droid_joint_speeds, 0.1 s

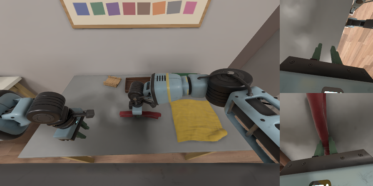R joints 110 8 -107 88 -95 72 -7, 466 11 32, 1 -1 -100, -100 2 -1, 16. L joints 103 67 -90 140 79 -83 -17, 330 253 111, 0 -5 -100, -100 0 0, 30. Torso joints 423. Base. Head 0 49. Camera 183 0 549, 66 0 -75, 0 -100 0

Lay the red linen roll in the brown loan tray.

[0.22, -0.04, 0.15, -0.26, 0.04, 0.12, -0.33, 0.93, 0.00, -0.01, 0.00, 0.00, 0.00, 0.00, 0.00, 0.73, 0.000, 0.000, 0.000, 0.00, 0.00, 0.00]
